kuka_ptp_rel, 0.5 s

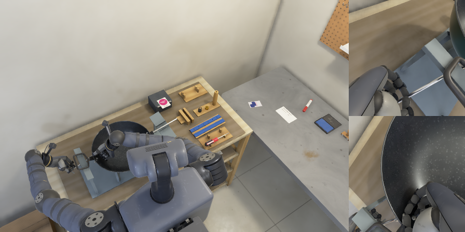R joints 49 9 -61 87 42 -75 147, 555 120 177, 15 87 -47, 30 -49 -82, 0, tips 17 36 106, 19 53 107, 7 44 67, -10 41 60, -21 41 54. L joints 60 28 -60 33 99 -85 -9, 572 243 105, -70 -39 -60, -71 43 55, 0, tips 17 -40 105, 19 -54 107, 7 -45 63, -10 -43 56, -22 -41 51. Torso joints 773. Base. Camera -297 180 1478, 52 -33 -78, -51 -86 2

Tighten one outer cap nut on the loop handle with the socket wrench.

R: PTP_REL {A1 0.65, A2 -4.12, A3 6.61, A4 -7.58, A5 9.85, A6 -7.99, A7 6.71}
L: PTP_REL {A1 -12.08, A2 14.58, A3 4.71, A4 28.65, A5 1.60, A6 23.24, A7 7.71}
L: GRIP(0.5)
